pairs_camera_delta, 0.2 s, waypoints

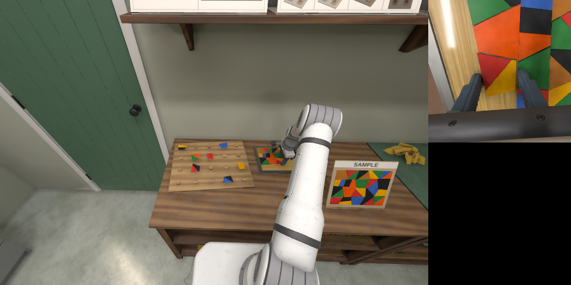R 410 106 994, 0 68 74, -2 -74 68, 49. Base. Camera 1568, 0 -72 -70

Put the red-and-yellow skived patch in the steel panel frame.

position x=-5 y=-3 z=+5 rotation rx=+0.0 ry=-1.8 rz=-1.7 | base forward=+0 left=+0 turn_left=+0.0
